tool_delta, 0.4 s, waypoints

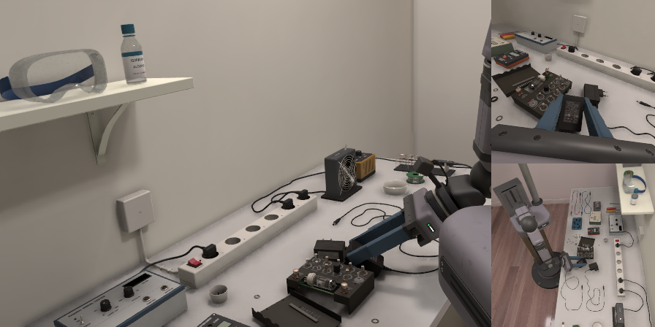R 172 432 809, -81 54 24, 28 0 96, 47. Camera 1161, -3 28 96, 99 10 0

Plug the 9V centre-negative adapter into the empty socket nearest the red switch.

R543507496484480493490
